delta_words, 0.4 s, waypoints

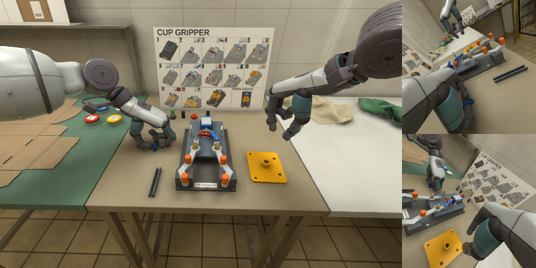R 204 275 392, 0 100 0, -48 0 88, 11, tips 21 36 153, 23 79 155, 8 55 93. L -144 390 451, 1 100 -5, -99 0 -11, 8, tips 24 -38 133, 26 -78 135, 9 -54 93. Base. Camera 388, 0 60 80, 100 0 0

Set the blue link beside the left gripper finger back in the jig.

R away 1 close 1t500500500i500500499m500500500 L left 1 down 4 tipaway 0 close 8t500495500i500507501m500500500
